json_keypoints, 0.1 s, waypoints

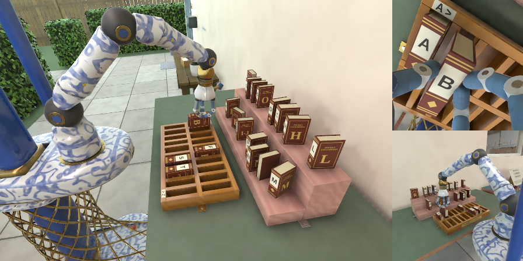R 547 144 982, -8 9 -99, 0 -100 -9, 20, tips 0 -28 146, 9 10 142, -8 10 143. Base. Camera 430 -666 1430, 8 83 -55, 99 -14 -7
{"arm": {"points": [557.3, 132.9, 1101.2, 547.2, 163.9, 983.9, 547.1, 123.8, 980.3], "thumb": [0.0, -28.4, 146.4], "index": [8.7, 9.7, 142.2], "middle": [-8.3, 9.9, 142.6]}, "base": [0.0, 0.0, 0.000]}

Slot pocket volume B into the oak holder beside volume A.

{"arm": {"points": [557.8, 130.0, 1088.6, 547.8, 153.4, 970.6, 547.7, 128.7, 968.3], "thumb": [0.0, -1.5, 133.5], "index": [13.5, -7.3, 139.1], "middle": [-12.3, -8.2, 139.2]}, "base": [0.4, 0.0, 0.001]}
